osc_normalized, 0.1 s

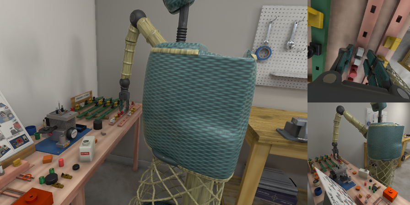R 585 -383 42, 1 -1 -100, -98 -21 -1, 40. Base. Camera -151 749 529, 36 -88 -29, -91 -40 7

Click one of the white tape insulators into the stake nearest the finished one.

[0.001, 0.004, 0.003, 0.000, 0.000, 0.000, 0.99, 0.000, 0.000, 0.000]
